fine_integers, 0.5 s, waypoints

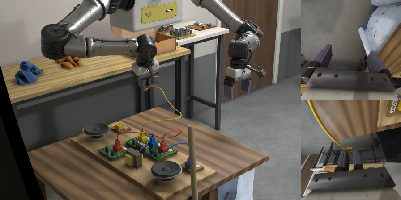R 299 -271 155, -26 15 -95, -16 -98 -11, 14. L 518 28 106, 0 0 -100, 0 -100 0, 94. Base. Camera 1651 -1389 807, -71 60 -38, 65 76 -2
29916,-27110,15512,-29688,2227,4150,1388,51756,2785,10596,31405,4,0,9400,0,0,0

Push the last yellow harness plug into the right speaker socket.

30758,-37492,11045,-30484,1024,-3910,0,51751,2796,10590,31413,7,1,9400,1,7,0
